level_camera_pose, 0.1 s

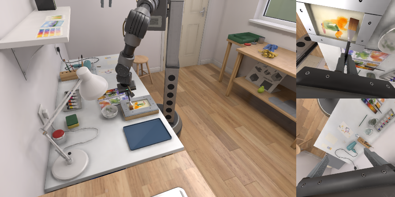R -343 202 1604, -15 99 -5, -33 -10 -94, 110. L -137 654 977, -1 87 49, -97 12 -23, 9. Base. Camera 769, 0 58 82, 100 0 0
R414550651485599495467490406110 L466663494499587549403512477009 B500500500

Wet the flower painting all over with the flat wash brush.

R414551651 L464663501498587549403511477000
